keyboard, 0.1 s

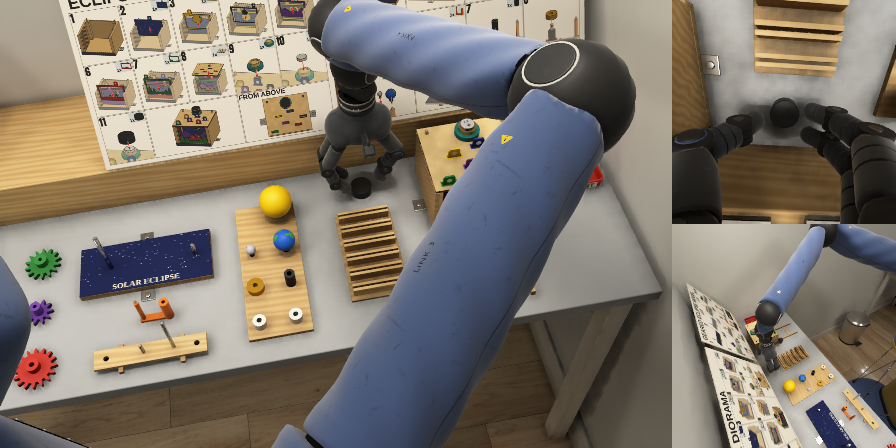R -22 1049 866, 0 100 0, -99 0 -16, 43, tips 0 -34 176, 15 31 178, -15 31 177. Base. Camera 1096, -5 81 58, 100 6 0

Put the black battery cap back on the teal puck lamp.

> d1 f5 x6 thumb 0 3 -1 index 0 -3 0 middle 0 -3 0
